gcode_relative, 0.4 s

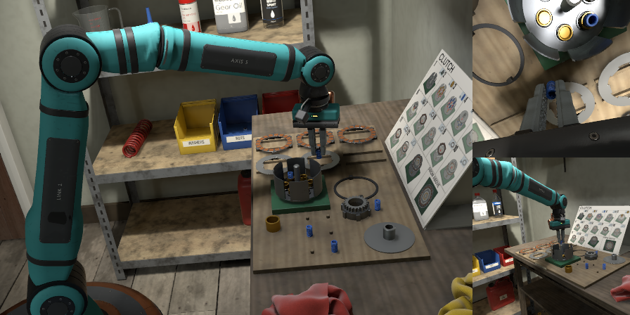R 777 60 99, 0 0 -100, -89 46 0, 13. Camera 402 -1146 793, 12 87 -48, 97 -20 -13

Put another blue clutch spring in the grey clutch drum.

G91 G1 X-62.2 Y-52.5 Z24.6 A0.1 B-0.1 C-10.1 S9.9
